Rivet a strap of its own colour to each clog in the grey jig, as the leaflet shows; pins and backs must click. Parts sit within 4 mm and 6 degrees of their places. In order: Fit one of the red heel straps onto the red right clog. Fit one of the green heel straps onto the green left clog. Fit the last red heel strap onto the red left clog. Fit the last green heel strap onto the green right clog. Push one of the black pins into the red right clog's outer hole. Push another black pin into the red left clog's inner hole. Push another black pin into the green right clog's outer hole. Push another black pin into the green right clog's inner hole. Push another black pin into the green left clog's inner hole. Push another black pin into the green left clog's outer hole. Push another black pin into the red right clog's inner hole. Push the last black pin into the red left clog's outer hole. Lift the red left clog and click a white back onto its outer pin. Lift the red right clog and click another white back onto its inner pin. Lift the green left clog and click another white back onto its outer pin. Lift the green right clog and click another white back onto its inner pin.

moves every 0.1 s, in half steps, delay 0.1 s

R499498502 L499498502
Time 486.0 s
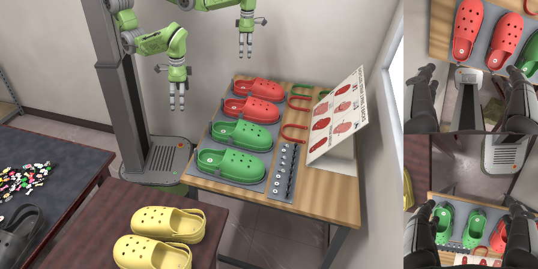C541 R468669502500600500509500600126t518426647i518574647m482574647r482426647e418632555 L541658585500600500491500400126t518574647i518426647m482426647r482574647e476611623

hold
Re502510497 Le503498499
L496500502
hold
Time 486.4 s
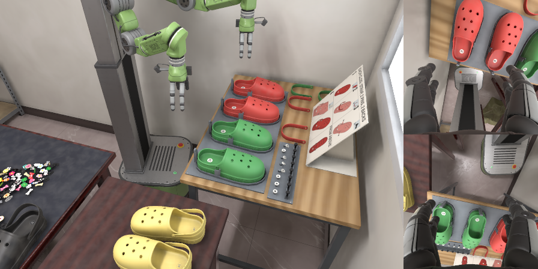C541 R468669502500600500509500600126t518426647i518574647m482574647r482426647e419633555 L541658585500600500491500400126t518574647i518426647m482426647r482574647e476611623

hold
R496500502
hold
hold
hold
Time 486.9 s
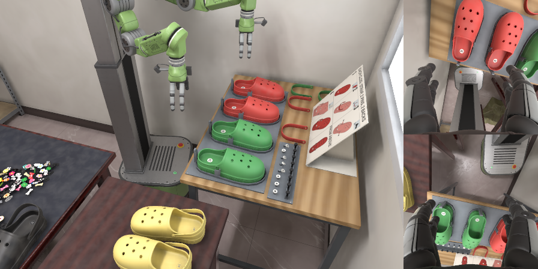C541 R468669502500600500509500600126t518426647i518574647m482574647r482426647e419633555 L541658585500600500491500400126t518574647i518426647m482426647r482574647e476611623

B504498498
B512495492
B522490486
B532486480
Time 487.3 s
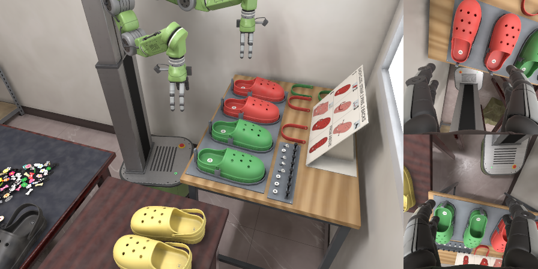C541 R469669500500600500510500599126t518426647i518574647m482574647r482426647e420633554 L543657582500600500490500401126t518574647i518426647m482426647r482574647e478611621

B540482475
B546479470
B550477467
B552476466
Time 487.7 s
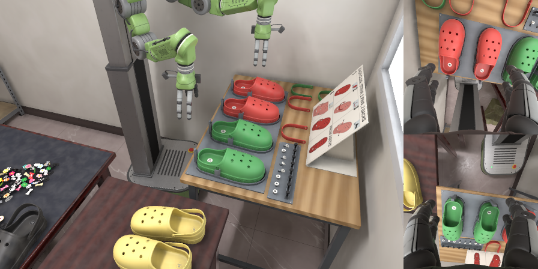C541 R478669486500600500518500598126t518426647i518574647m482574647r482426647e432633544 L559658561500600500482500402126t518574647i518426647m482426647r482574647e494611607

B551476466
B549477468
B546479470
B541482474
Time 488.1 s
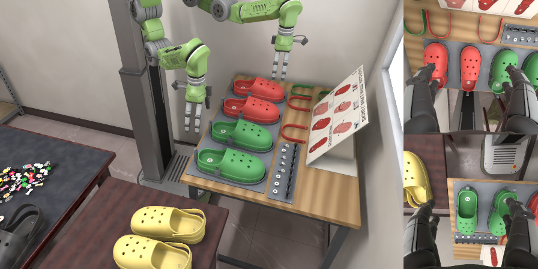C541 R487670467500600500527500596126t518426647i518574647m482574647r482426647e447633530 L575658534500600500473500404126t518574647i518426647m482426647r482574647e515611586

B533485478
B524489484
B515493490
hold
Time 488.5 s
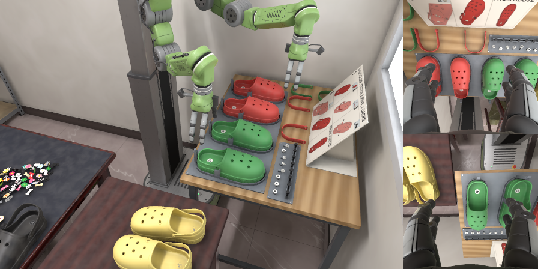C541 R492670455500600501533500594126t518426647i518574647m482574647r482426647e456633520 L583658516500600500467500406126t518574647i518426647m482426647r482574647e528611571

hold
hold
hold
hold
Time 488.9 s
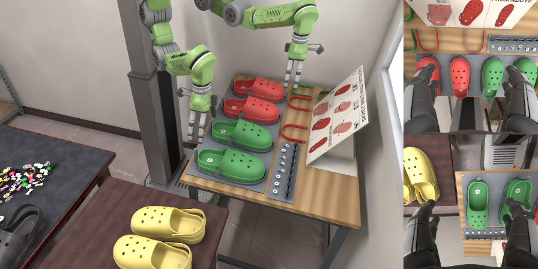C541 R491669456500600500533500594126t518426647i518574647m482574647r482426647e457633519 L582657517500600500467500406126t518574647i518426647m482426647r482574647e529611570

hold
hold
hold
hold
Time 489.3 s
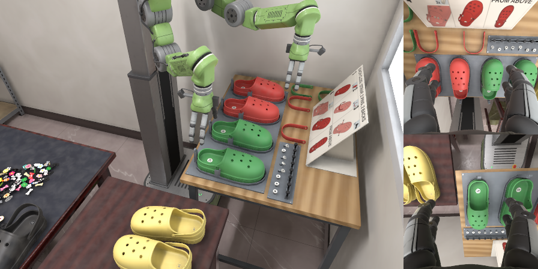C541 R492670454500600500533500594126t518426647i518574647m482574647r482426647e457633518 L583658516500600500467500406126t518574647i518426647m482426647r482574647e529611569

hold
R516498488t500504500i500496500m500496500r500504500
R535498467t500509500i500491500m500491500r500509500e521490459 Le503502499
R545500459t500512500i500488500m500488500r500512500
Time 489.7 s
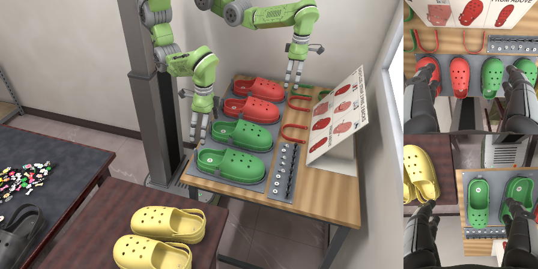C541 R494669453500600500533500594126t518428647i518571647m482571647r482429647e458633517 L583658517500600500467500406126t518574647i518426647m482426647r482574647e529611570

R544500461t500510500i500489500m500489500r500511500
R540500463t500508500i500489500m500489500r500511500
R536496465t500506500i500489500m500489500r500511500
R523496481t500505500i500489500m500489500r500511500
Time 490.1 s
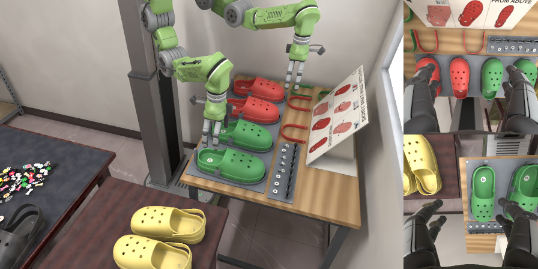C541 R503670444499600501533500594100t518441647i518557647m482557647r482443647e464632507 L583658516500600500467500406126t518574647i518426647m482426647r482574647e529611569

Rt500506500i500489500m500489500r500511500
Rt500507500i500489500m500489500r500511500
Rt500508500i500489500m500489500r500511500
Rt500508500i500489500m500489500r500511500
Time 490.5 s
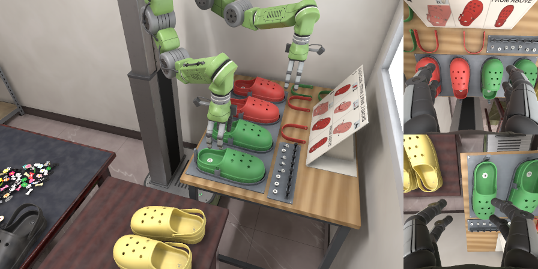C541 R505669442500600500533500594080t518449647i518544647m482544647r482456647e466632503 L583658516500600500467500406126t518574647i518426647m482426647r482574647e529611570

Rt500509500i500488500m500488500r500512500
Rt500509500i500488500m500488500r500512500
R498496503t500508500i500488500m500488500r500512500
Rt500511500i500487500m500487500r500513500
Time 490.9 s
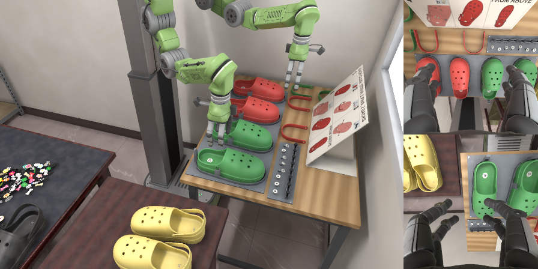C541 R506670442500600500533500594056t518459647i518531647m482531647r482469647e466632503 L583658516500600500467500406126t518574647i518426647m482426647r482574647e529611569

Rt500512500i500494500m500494500r500506500
Rt500512499i500494499m500494499r500506499
Rt500513499i500496499m500496499r500504499
R499498502t500507498i500487496m500487496r500513496
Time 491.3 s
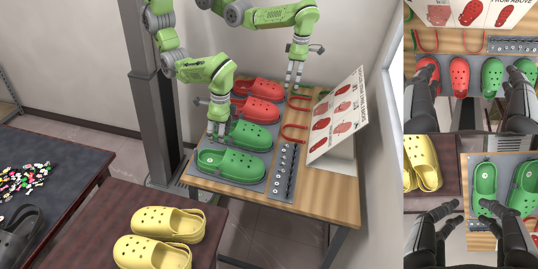C541 R505669442500600500533500594033t518473647i518522647m482522647r482478647e466632503 L583658516500600500467500406126t518574647i518426647m482426647r482574647e529611569

Rt500500501i500499500m500499500r500501500e501498498 Le505516496
Rt500502501i500500501m500500501r500500501
Rt500513497i500486495m500486495r500514495
Rt500501500i500502501m500502501r500498501
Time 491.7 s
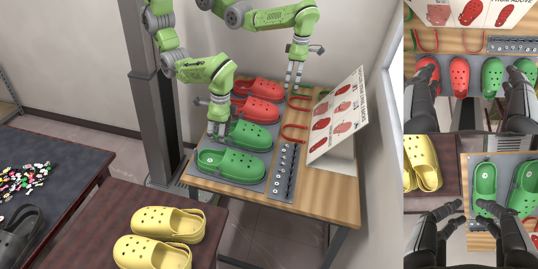C541 R505669442500600500533500594024t518478647i518518646m482518646r482482646e466632503 L583658516500600500467500406126t518574647i518426647m482426647r482574647e530613569

Rt500501500
Rt500496502
R497502501499498502500 L502500504501500498500t500497500i500503500m500503500r500497500
R495520485493490505500 L522516506503506490500t500492500i500509500m500509500r500491500
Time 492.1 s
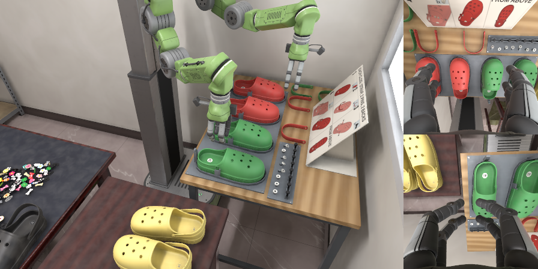C541 R505669442500600500533500594021t518481647i518518647m482518647r482482647e466632503 L583658516500600500467500406126t518574647i518426647m482426647r482574647e530613569

R488540468483482509500 L546534508507510481500t500488500i500512500m500512500r500488500
R483548453478480515500 L564540514509512473500t500489500i500511500m500511500r500489500
R478546446473480519500e499514506 L573534517512512468500t500492500i500511500m500511500r500489500
R474540437469480521500 L581528524515510462500t500494500i500511500m500511500r500489500
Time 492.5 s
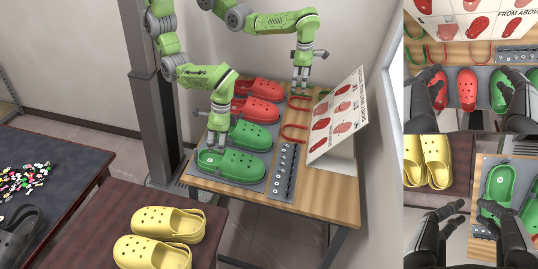C541 R503678434492599488521514597021t518481647i518519647m482519647r482481647e466636503 L594665518515599505461511409106t518561647i518439647m482439647r482561647e531616568

R472532433465480524500 L586518527515508458500t500495500i500511500m500511500r500489500
R470522427463482525500 L588510528515508453500t500495500i500511500m500511500r500489500
R472514424460484525500 L591500530517506450500t500493500i500511500m500511500r500489500
R474506421459486527500 L590490531517502447500t500492500i500511500m500511500r500489500
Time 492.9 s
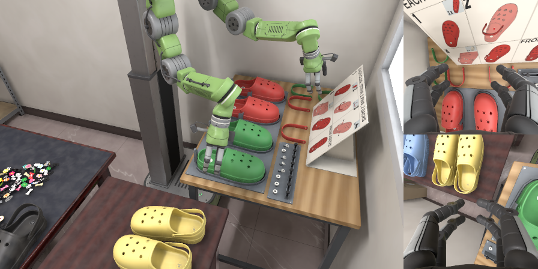C541 R497684418479590463503539592021t518481647i518519647m482519647r482481647e466639504 L614668524544589515462534414087t518555647i518452647m482452647r482548647e531619568

R476500422456488528500 L588482532515498446500t500491500i500512500m500512500r500488500
R479490425454492527500 L579474534513494445500t500491500i500512500m500512500r500488500
R483484430454494527500 L570468538511492444500t500491500i500512500m500512500r500488500
R489478438455496522500 L559464541508488447500t500492500i500512500m500512500r500488500
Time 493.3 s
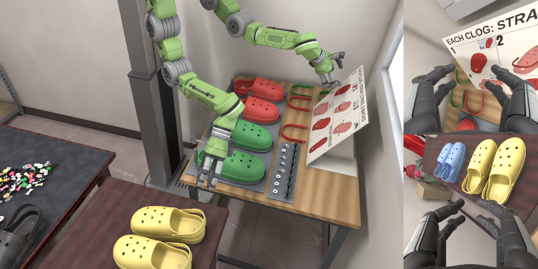C541 R492683400466569436487563576021t518481647i518519647m482519647r482481647e467641503 L633664531572564526482554418063t518544647i518465647m482465647r482535647e532622568

R494476446455498518500 L548464541502486448500t500490500i500512500m500512500r500488500
R502480453458498513500 L537468535497488450500t500488500i500511500m500511500r500489500
R512482456461496508500 L530474531492490454500t500488500i500506500m500506500r500494500
R523486460464492502500 L524480526487494458500t500487500i500504500m500504500r500496500
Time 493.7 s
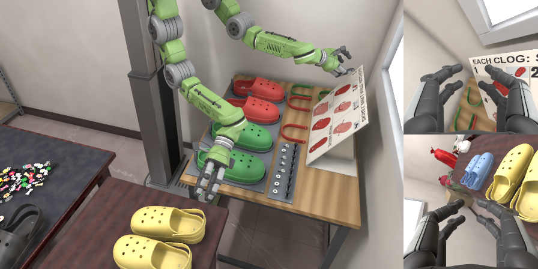C541 R492679387461543419477581554021t518481647i518519647m482519647r482481647e469642500 L643656538588535534510556418037t518531647i518478647m482478647r482522647e532625569

R535490460466488499500 L522482515482500459500t500495498i500509497m500509497r500491497
R551490460468482495500 L521482500478510462500t500482493i500528487m500528487r500472487
R567484460470474492500 L521478487478518462500t500496500i500499500m500499500r500501500
R585476461472462493500 L519466472479528460500t500490498i500509497m500509497r500491497
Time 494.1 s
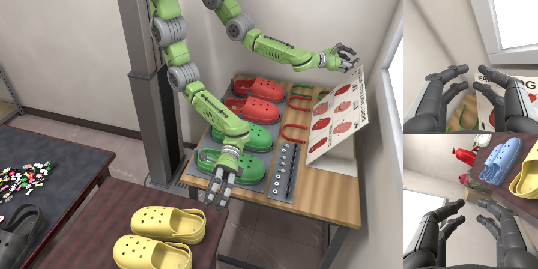C541 R501676378470522407474592530021t518481647i518519647m482519647r482481647e473642496 L649651539595513528521540411006t518516643i518494641m482494642r482506642e532627571

R602464464468454495500 L513452457483538458500t500505503i500485506m500487505r500513505
R615450476465448501500 L499436446492546454500
R624438489462442506500 L483424442498550451500t500505502
R625428508458440513500 L462414439508552447500
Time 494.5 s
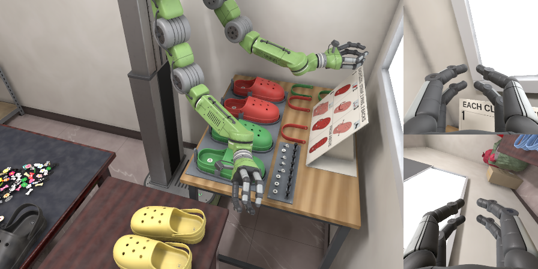C541 R525667371504499400471596498021t518481647i518519647m482519647r482481647e477641491 L651639528599483500505527404018t518518646i518484646m482484646r482516646e531631575

R622422524455442518500 L443412439516550445500
R610422541455446522500 L428420449520544445500
R598428547455452525500 L423432462525536450500
R570448536462468529500 L443456488526520462500
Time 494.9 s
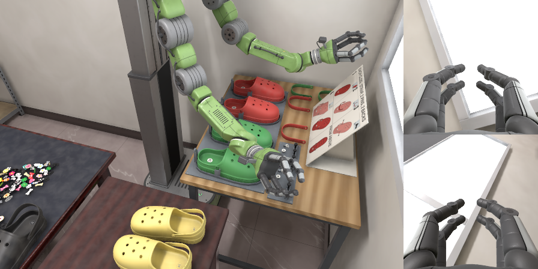C541 R551652376544473414467584457021t518481647i518519647m482519647r482481647e479640488 L638622515580451465485541410021t518519646i518482646m482481647r482519647e527635580

R541472517475484532500 L470480513526504476500
R521500496490498538500 L497506529527492493500
R509524480501506542500 L516526532531486506500
R502540476511506545500 L524540535534484517500
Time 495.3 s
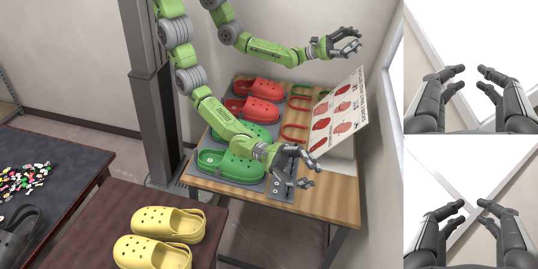C541 R560649378558475422452567443021t518481647i518519647m482519647r482481647e480640486 L634620516574451453490560421021t518519646i518482646m482481647r482519647e523638586

R499546478516506548500 L524546535535484523500
R495546488518504545500 L519544534534488522500
R492540493516502540500e499490497 L514540531529490521500
R489534496515502534500e500480496 L510536527524492518500e490506510
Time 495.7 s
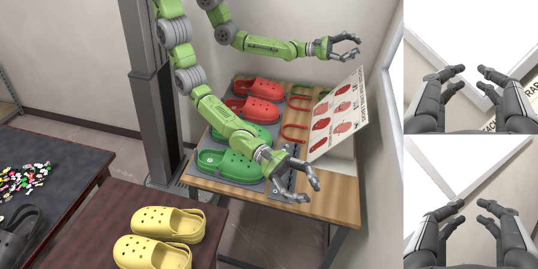C541 R560660374559504419430553452021t518481647i518519647m482519647r482481647e480639485 L639631523584475452486577437021t518519646i518482646m482481647r482519647e519640590

R488524500514500529500e500484496 L505528524519494515500e492510509
R488522505512498523500 L503524523517494514500e493508508
R489514503510498519500 L501518522516496512500e494494506
R486516504510498522500 L500518521516498512500e496492507
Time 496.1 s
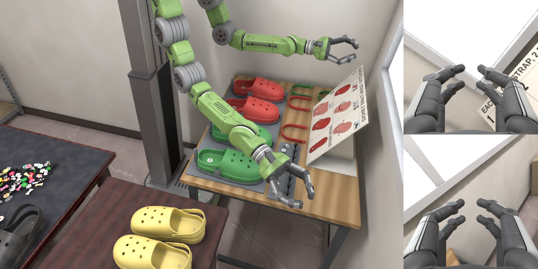C541 R558666373556522420421542456021t518481647i518519647m482519647r482481647e479637485 L641637527588492454480583448021t518519646i518482646m482481647r482519647e517641592

R482518508514496529500 L497524529521498516500e493494508
R477518512516494532500 L495526536524496518500e491494511
R473512515515494534500 L492522542527496518500
R473504515513494533500 L489516542525496517500i500499500
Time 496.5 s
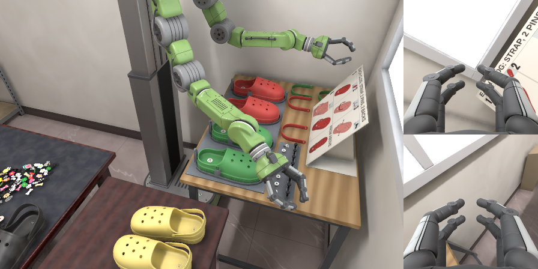C541 R554671375552541425415529457021t518481647i518519647m482519647r482481647e479636485 L640643533589510456471587461021t518519646i518482646m482481647r482519647e515640594

R473494515511494529500 L490506541522496515500
R474486513510492527500 L491500536521496512500
R477478512508492523500 L490490533518498508500
R480472507502492520500 L489486531515498506500
